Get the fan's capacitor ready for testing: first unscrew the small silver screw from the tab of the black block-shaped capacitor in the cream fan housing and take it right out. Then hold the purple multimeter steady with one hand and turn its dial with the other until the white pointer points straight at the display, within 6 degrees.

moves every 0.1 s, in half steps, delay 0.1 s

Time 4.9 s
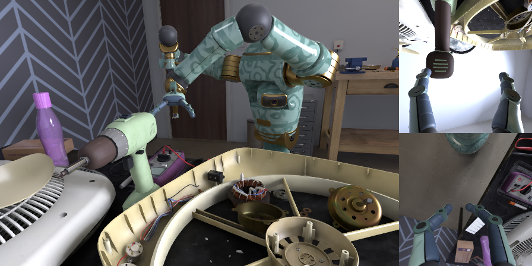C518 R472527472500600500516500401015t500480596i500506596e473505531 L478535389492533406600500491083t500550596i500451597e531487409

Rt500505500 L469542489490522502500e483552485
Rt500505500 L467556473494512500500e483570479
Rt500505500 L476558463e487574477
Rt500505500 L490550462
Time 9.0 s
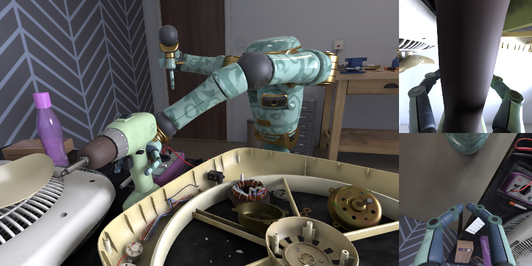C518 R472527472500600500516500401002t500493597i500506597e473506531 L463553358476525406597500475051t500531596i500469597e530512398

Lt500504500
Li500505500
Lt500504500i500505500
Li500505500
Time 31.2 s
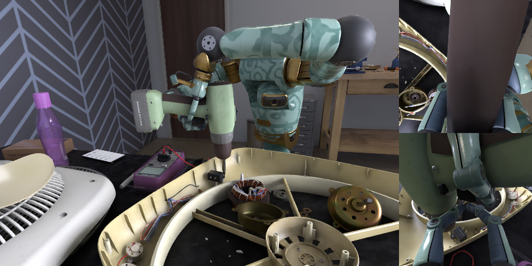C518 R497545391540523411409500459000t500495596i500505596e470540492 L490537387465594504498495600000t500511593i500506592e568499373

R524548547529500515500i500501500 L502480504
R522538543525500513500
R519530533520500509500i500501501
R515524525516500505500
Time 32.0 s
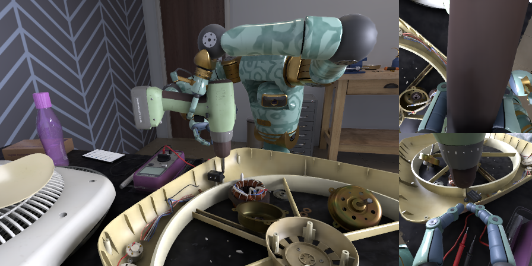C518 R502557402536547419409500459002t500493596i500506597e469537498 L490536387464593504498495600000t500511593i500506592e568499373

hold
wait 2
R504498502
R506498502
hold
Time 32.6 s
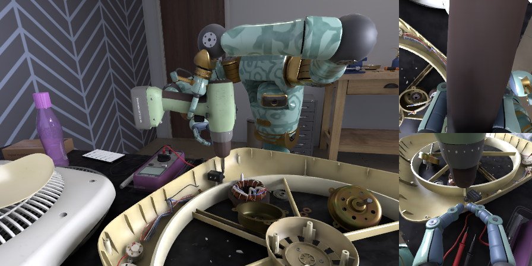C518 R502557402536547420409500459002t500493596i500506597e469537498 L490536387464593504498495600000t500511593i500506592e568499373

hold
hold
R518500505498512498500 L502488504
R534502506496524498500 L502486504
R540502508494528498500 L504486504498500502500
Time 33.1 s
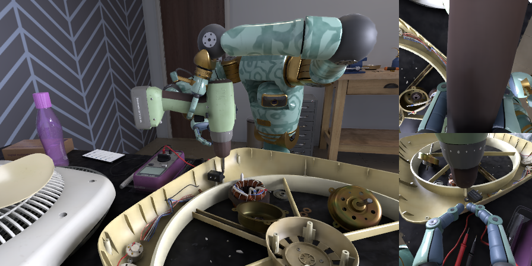C518 R505557403532546417407500464002t500493596i500506597e470541498 L490536387464593504498495600000t500511593i500506592e568498373

R538500508494530498500e528558493 L506488504496500504500i500531455
R536500506494530498500 L504490504496500504500
R532498507494528498500
R520498505496518500500 L502492502
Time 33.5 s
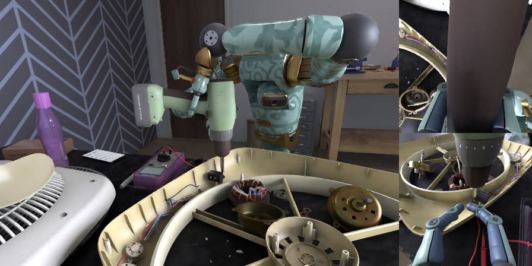C518 R512558404513542410401500486002t500493596i500506597e477554496 L490535387462592502498497600000t500511593i500506592e569498373

hold
hold
hold
hold
hold
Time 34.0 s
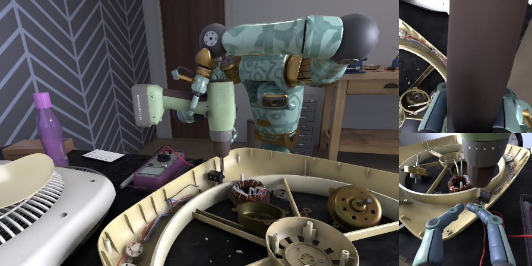C518 R514558404508541409400500491002t500493596i500506597e479556495 L490535387462592502498497600000t500511593i500506592e569498373

R500498504
hold
R500498502
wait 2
R486500501500486500500
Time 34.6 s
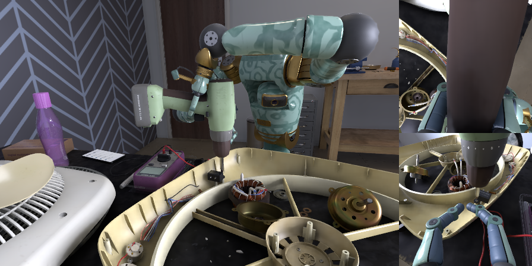C518 R514558404508541409400500491002t500493596i500506597e478556495 L490535387462592502498497600000t500511593i500506592e569498373

R468500499502472500500
R460498498502468500500
R462496494502468500500
R466496492502470500500
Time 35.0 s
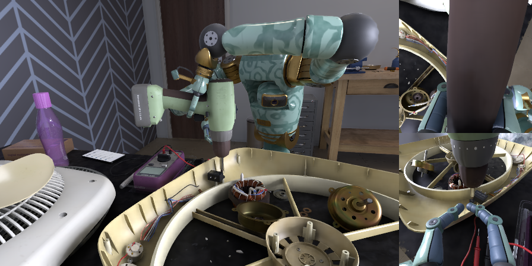C518 R506558403529543414405500468002t500493596i500506597e470542498 L490535387462592502498497600000t500511593i500506592e569498373

R467496489502472500500
R465496484502472502500
R465496480502472502500
R481494487500478500500
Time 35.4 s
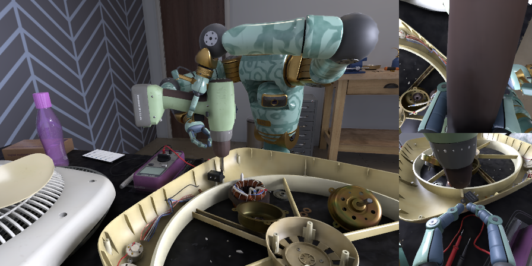C518 R498558399545545423414500450002t500493596i500506597e467532494 L490535387462592502498497600000t500511593i500506592e569498373

R498496498498488498500
hold
hold
hold
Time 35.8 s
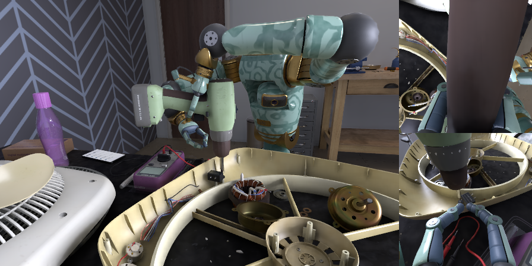C518 R497557398549543425416500445002t500493596i500506597e468534494 L490535387462592502498497600000t500511593i500506592e569498373

hold
hold
R506498502
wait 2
L504492502
L506494502
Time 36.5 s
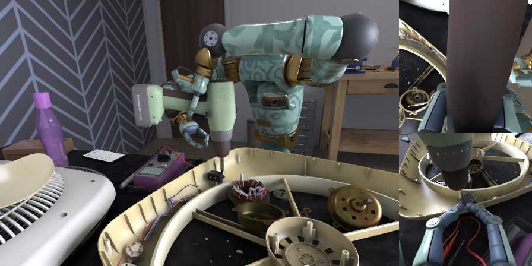C518 R498557398550544425416500445002t500493596i500506597e468534494 L490535387462592502498497600000t500511593i500506592e569498373

L504494502
L504494502
L502494504
L502496504
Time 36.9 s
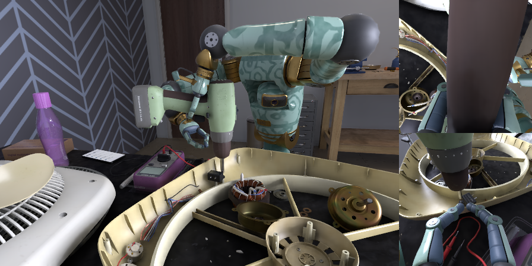C518 R498557398550544425416500445002t500493596i500506597e468534494 L490536387462592502498497600000t500511593i500506592e569499372

hold
L504492502i500531456
hold
hold
hold
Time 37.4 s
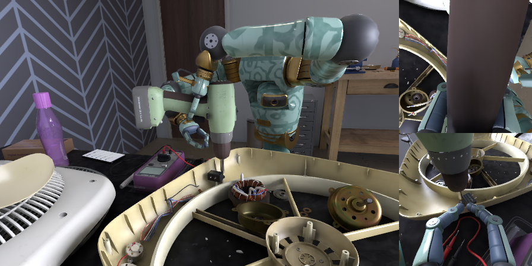C518 R498557398549544425416500445002t500493596i500506597e468534494 L490536387462593502498497600000t500511593i500506592e569499372

R498480492490504494500 L504496502
R493460480482510491500 L502502502
R493454474477512489500 L502504502
R495456474477512487500 L504506502
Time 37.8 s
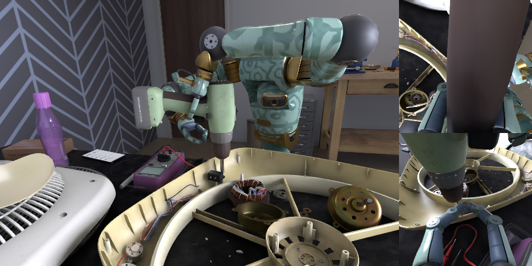C518 R496551394547532418413499450002t500493596i500506597e469536493 L490537387462593502498497600000t500511593i500507592e568499373

R499460476479512489500 L504508500
R505464480482510491500 L504510500
R507472488486508493500 L504512500
R506476494488506495500 L504514500
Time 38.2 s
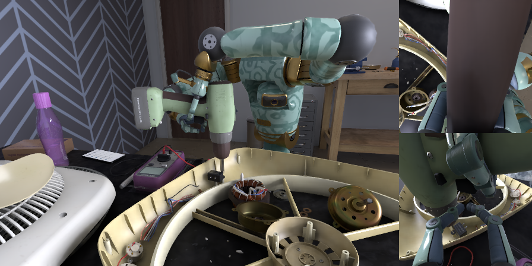C518 R496543390543516411410500457002t500493596i500506597e469538491 L490537387463593502498497600000t500511593i500507592e568499373

R504478498492504496500
R504482500494502496500
hold
hold
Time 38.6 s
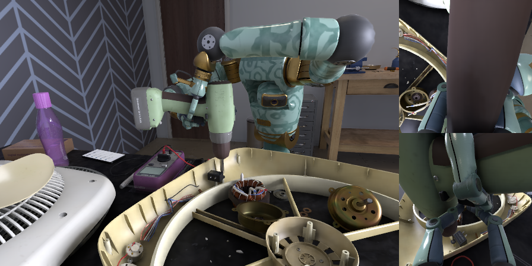C518 R496540390541511410409501459002t500493596i500506597e470538491 L490537387464593502498497600000t500511593i500507592e567499373

R504494500
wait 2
R504490500
R504488500
Ri500500499
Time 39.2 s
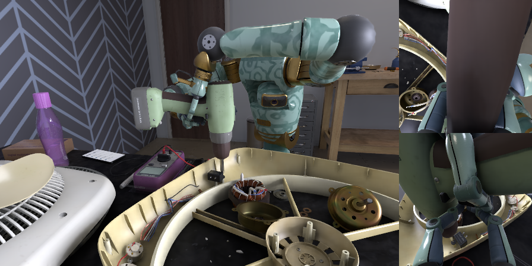C518 R496540390541511410409501458002t500493596i500506597e470538491 L490537387463593502498497600000t500511593i500506592e568499373

Lt500474479
hold
R502490502
Lt500474480i500531453
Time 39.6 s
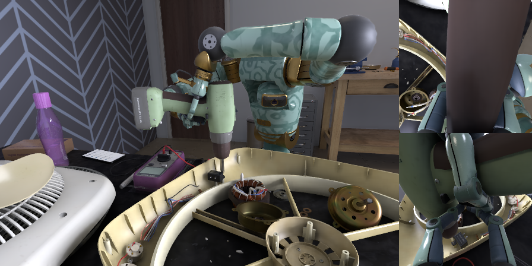C518 R496540390541511410409501459002t500493596i500506596e470538491 L490537387463593502498497600000t500510593i500506592e568499373

hold
hold
hold
Ri500501500
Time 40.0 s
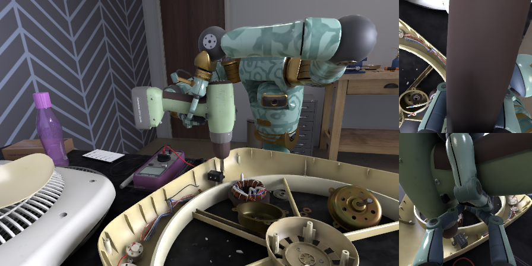C518 R496539390541511410409501459002t500493596i500506596e470538491 L490537387463593502498497600000t500510593i500506592e568499373

hold
Ri500501501
Rt500500501
hold
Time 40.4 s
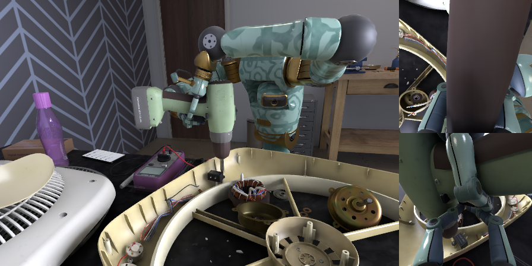C518 R496539390541511410409501459002t500493596i500506597e470538491 L490537387463593502498497600000t500510593i500506592e568499373

hold
hold
hold
hold
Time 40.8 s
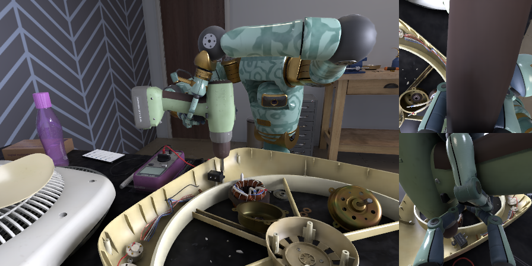C518 R496539390541510410409501459002t500494597i500506597e469538491 L490537387463593502498497600000t500510593i500506592e568499373

Rt500500499
hold
Ri500501499 L504516502
R502492500
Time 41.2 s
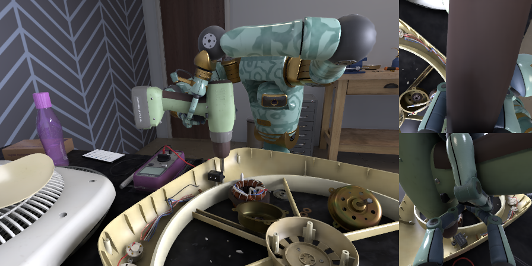C518 R496539390541511409409501459002t500493596i500506597e469538491 L490537387463593502498497600000t500510593i500506592e568499373

hold
hold
hold
Ri500502501
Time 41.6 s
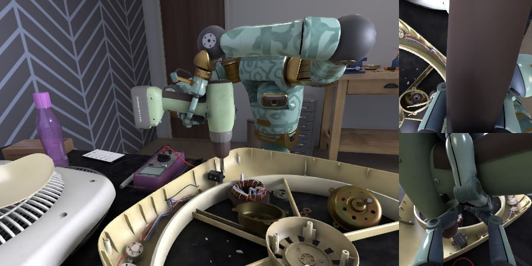C518 R496539390541511409409501459001t500493596i500505596e469538491 L490536387463593502498497600000t500510593i500506592e568499373

hold
L506516500
Ri500503501
hold
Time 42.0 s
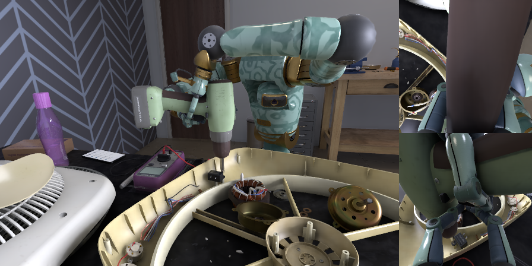C518 R496539390541511409409501459002t500493596i500506597e469537491 L490536387463593502498497600000t500510593i500506592e568499373

hold
Ri500503500
R502492502
L504516502
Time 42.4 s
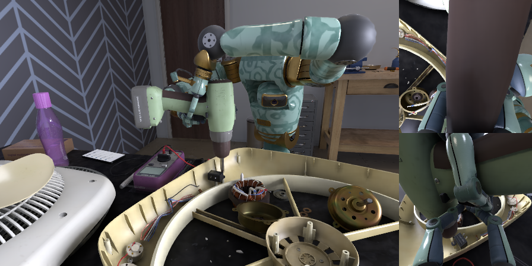C518 R496539390541511410409501459002t500493596i500506597e469537491 L490536387463593502498497600000t500510593i500506592e568499373

hold
hold
hold
Ri500503501
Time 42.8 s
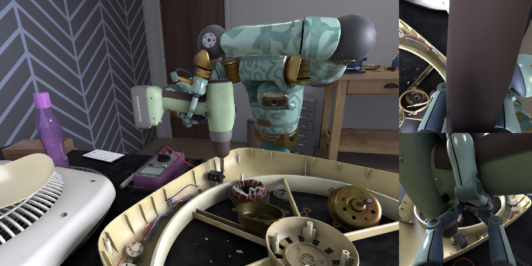C518 R496539390541511409409501459002t500493596i500506596e469537491 L490536387463593502498497600000t500510593i500506592e568499373

R502492500
hold
Lt500475481
hold
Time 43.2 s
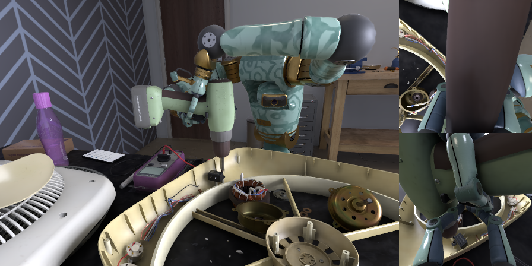C518 R496539390541511409409501459002t500493596i500506597e469537491 L490536387463593502498497600000t500510592i500506592e568499373

Rt500499500
hold
hold
Ri500504500
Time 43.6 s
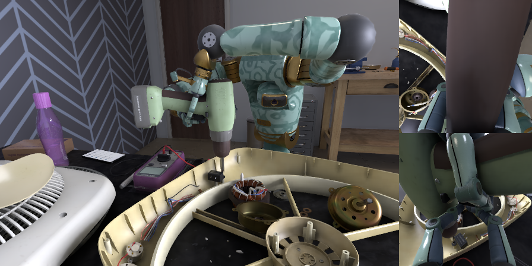C518 R496539390541511409409501459002t500493596i500506597e469537491 L490536387463593502498497600000t500510592i500506592e568499373

hold
Rt500500501
Ri500504501
hold
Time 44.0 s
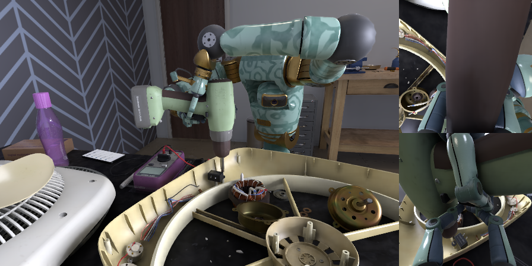C518 R496539390541511409409501459002t500493597i500506596e469537491 L490536387463593502498497600000t500510592i500506592e568499373

hold
Ri500504501 L506516502
hold
R502490500 L506518502
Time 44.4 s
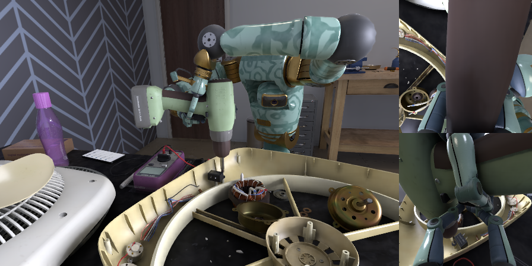C518 R496539390541511410409501459002t500493597i500506597e469537491 L490536387463593502498497600000t500510592i500506592e568499373

Rt500500499
hold
Li500532452
Li500532451
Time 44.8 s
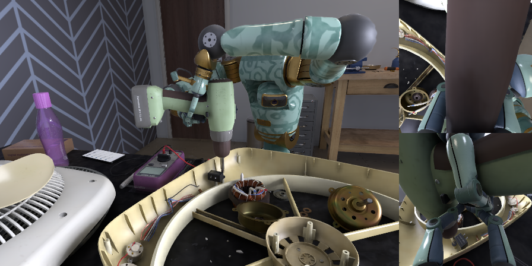C518 R496538390541511410409501459001t500493596i500506597e469537491 L490536387463593502498497600000t500509592i500505593e568499373

Li500532449
Lt500476483
Ri500505501
R502492502 L504520502
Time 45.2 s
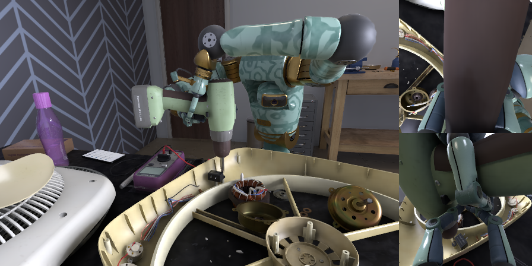C518 R496538390541511410409501459001t500493596i500505597e469537491 L490536387463593502498497600000t500508591i500505594e568499373

R502490502i500506502
Rt500500501
Lt500477484
hold
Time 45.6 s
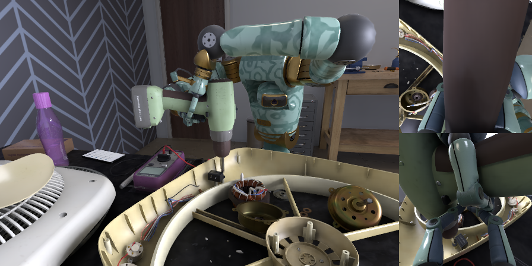C518 R496538390541511410409501459002t500494597i500507597e469536491 L490536387464593502498497600000t500508591i500505594e568499373

Rt500499500 Li500533448
R500492500i500504500
hold
R500490500 L506522500
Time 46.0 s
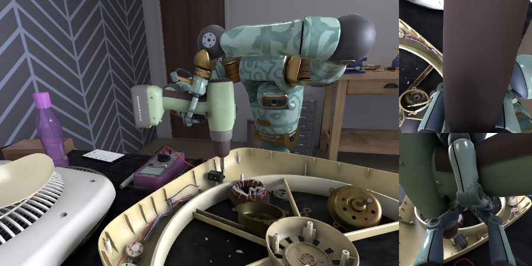C518 R496538390541511410409501459002t500493596i500506597e469537491 L490536387464593502498497600000t500508591i500504594e568499373

Re496488496
hold
hold
R500490502
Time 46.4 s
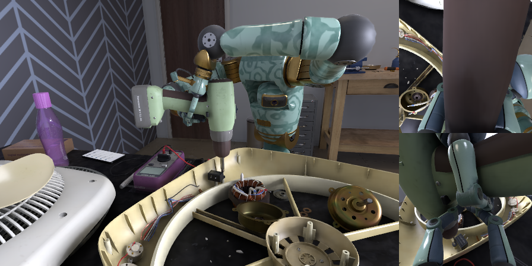C518 R496538390541511410409501458002t500493596i500506597e469535491 L490536387464593502498497600000t500507591i500504594e568499373

hold
R500488502
L504524500
R500486500
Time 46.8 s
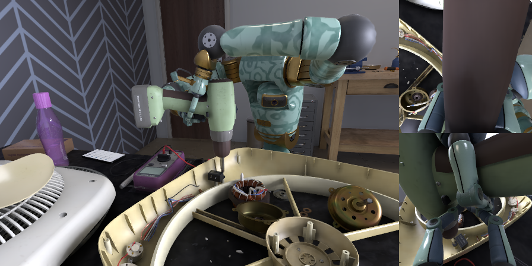C518 R497538390541511410409502458002t500494596i500506597e468535491 L490536387463593502498497600000t500507590i500504594e568499373

hold
hold
hold
hold
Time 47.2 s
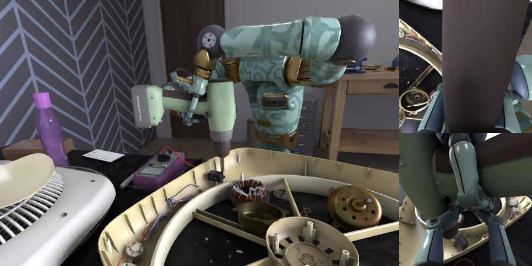C518 R497538390541511410409502458002t500494596i500506597e468535491 L490536387464593502498497600000t500507590i500504594e568499373

R500486502
Rt500499500
hold
Rt500498501i500504501
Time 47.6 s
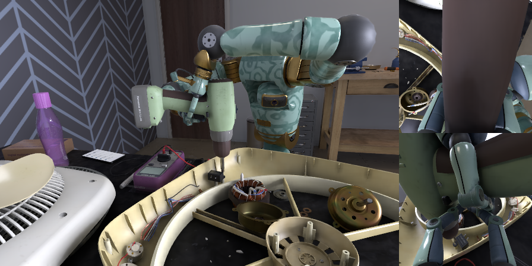C518 R497538390541511410409502459002t500494596i500507597e468535491 L490536387463593502498497600000t500507590i500504594e568499373

hold
hold
R500484500
hold
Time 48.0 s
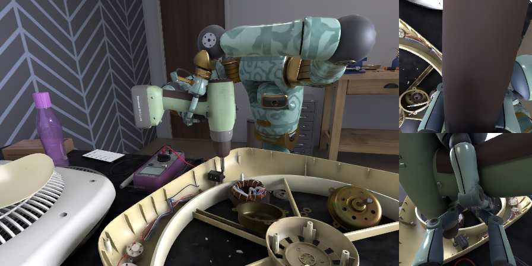C518 R497538390541511410409502459002t500494596i500507597e468535491 L490536387463593502498497600000t500507590i500504594e568499373

Lt500479485
hold
hold
hold
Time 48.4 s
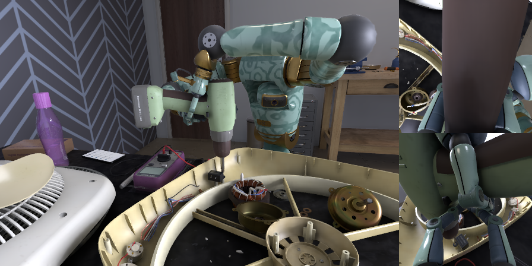C518 R497538390541511410409502459002t500493597i500506597e468534491 L490536387463593502498497600000t500507590i500504594e568499373

hold
Ri500504500
hold
hold
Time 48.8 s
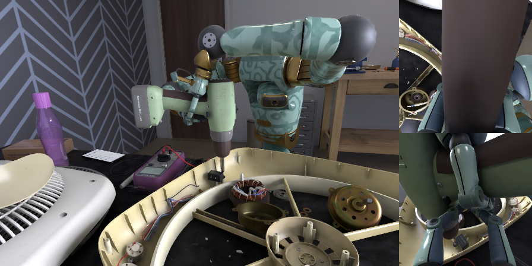C518 R497538390541511410409502459002t500493597i500506597e468534491 L490536387463593502498497600000t500507590i500504594e568499373

Rt500498500i500504500
hold
hold
Ri500504501
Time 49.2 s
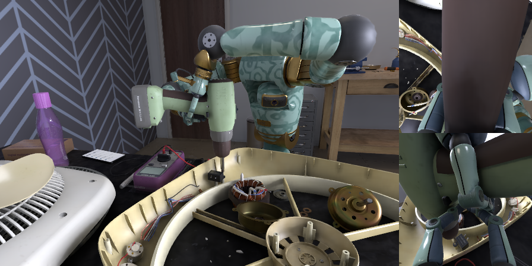C518 R497538390541511410409502459002t500493596i500506596e468534491 L490536387463593502498497600000t500507590i500504594e568499373

hold
Rt500498501
hold
L504522502
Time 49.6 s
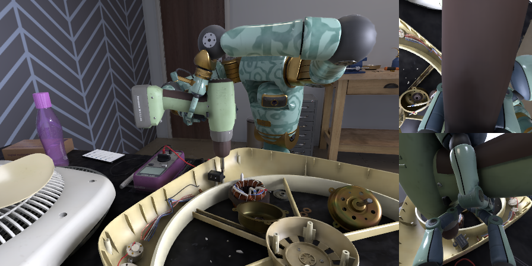C518 R497538390541511410409502459002t500493596i500506597e468534491 L490536387463593502498497600000t500507590i500504594e568499373

R500494502502500506500 L506510504
R500506502506500508500 L506500504
R500522502510500510500i500505501 L506494502
R504536506516500509500i500505501 L506490502t500478484
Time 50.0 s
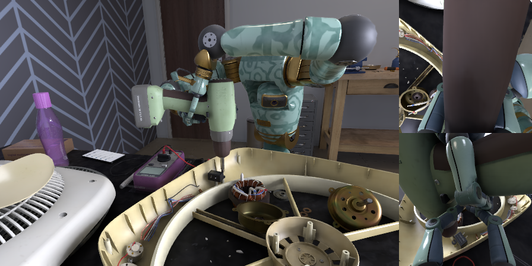C518 R496540389541516410409500459004t500492597i500507597e468532491 L490536387463593502498497600000t500508591i500505594e568499373

R513546521523500511500t500501500i500503501 L504486502t500477483
R522550537527500513500i500499500 L504484502t500476482
R524544543525500511500i500497499e492428504
R522538543520500509500e498466504 Li500533449
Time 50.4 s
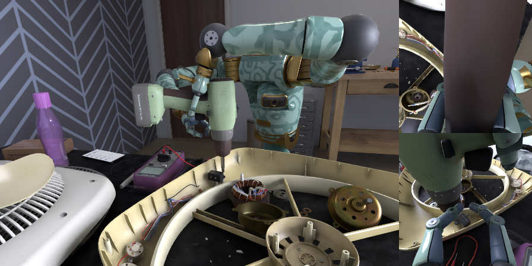C518 R499550396539535414409500459005t500493597i500509597e466518491 L490535387462593502498497600000t500508591i500504594e569499373

R520530535518500507500e499506512
R515522527514500505500
R513516519510500506500 Lt500476481
R511512516506500504500
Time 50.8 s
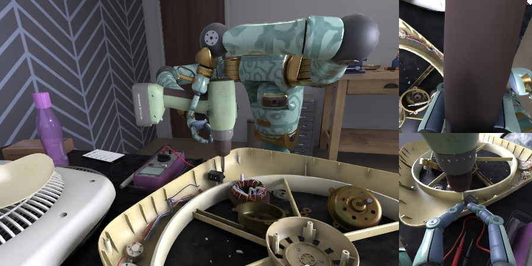C518 R501556401537546419409500459003t500493597i500507597e465520494 L490535387462592502498497600000t500508591i500504594e569499373

R508506510504500502500
hold
hold
L502484502
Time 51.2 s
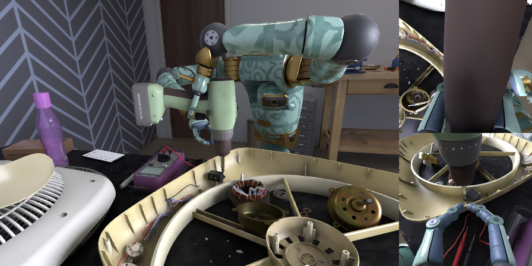C518 R502557402536547420409500459003t500493597i500507597e465521495 L490535387462592502498497600000t500508591i500504594e569499373

L502478504i500533450
L504474504
L504470502
L502464502
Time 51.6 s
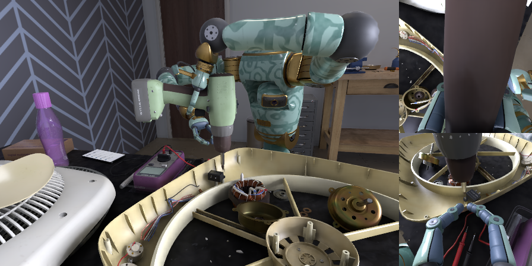C518 R502557402536547420409500459003t500493597i500507597e465521495 L490531387462592502498497600000t500508591i500504594e569497373

L502462502
L504472502
hold
Li500533451
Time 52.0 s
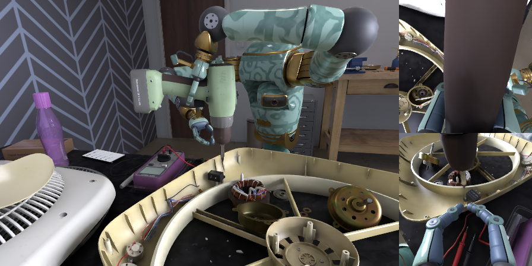C518 R502557402536547420409500459003t500493597i500507597e465521495 L490527387462592502498497600000t500508591i500504594e569496373

hold
Lt500476480
Rt500494502i500506502
Rt500480504i500519504
Rt500467502i500534502
Rt500465498i500537499
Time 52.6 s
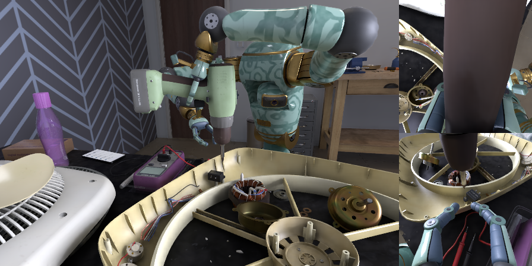C518 R502557402536547420409500459035t500476601i500522601e465521495 L490527387462592502498497600000t500508591i500504594e569496373

Rt500475495i500527496
Rt500487496i500515496 Li500533452
Lt500477480i500532452
Lt500478479
